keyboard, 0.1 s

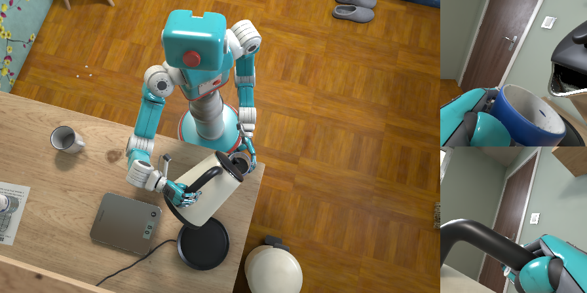R -81 875 91, 86 52 0, 35 -58 -73, 0, tips 9 30 80, 14 32 82, 2 29 79, -7 27 77, -19 31 71. L 35 1067 211, -62 17 -76, -78 0 63, 63, tips 10 9 81, 13 -74 79, 3 -73 81, -9 -72 80, -19 -70 66. Camera 1187, -3 97 24, 100 3 0

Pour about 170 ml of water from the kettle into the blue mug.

L> x6
